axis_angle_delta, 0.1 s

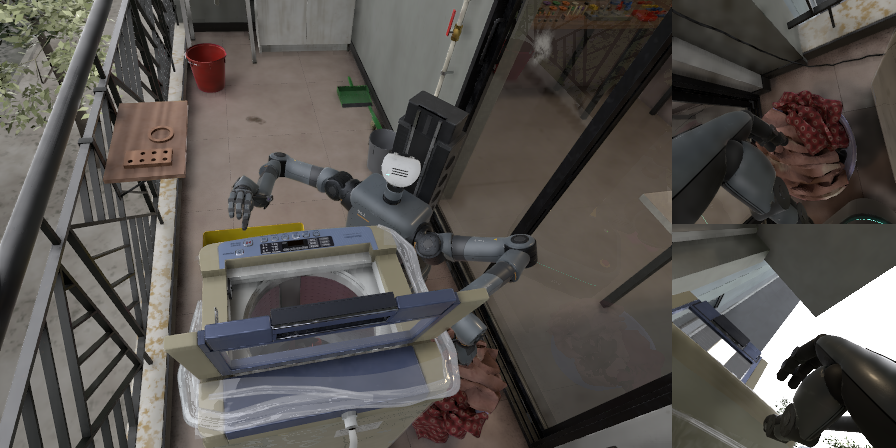R 554 -218 846, 71 69 -14, 7 12 99, 43, tips 17 17 123, 26 77 124, 6 77 124, -15 77 121. L 325 450 578, -28 -51 -81, -2 -84 54, 90, tips 17 8 123, 28 -97 126, 6 -101 125, -17 -101 121. Base. Camera 999 416 1770, -52 -36 -77, -65 76 9

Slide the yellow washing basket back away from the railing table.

right position: -0.6 -3.1 -4.3; rotation: 0.69 -0.63 -0.35 2.9; gripper: 4.4; thumb: 0.0 -0.1 0.0; index: 0.0 0.0 0.0; middle: 0.0 0.0 0.0; ring: 0.0 0.0 0.0
left position: 0.0 0.0 0.0; rotation: 0.98 -0.08 -0.18 0.1; gripper: 9.0; thumb: 0.0 0.0 0.0; index: 0.1 -0.4 -0.2; middle: 0.0 0.0 0.0; ring: 0.0 0.0 0.0
base: 0.0 0.0 0.0
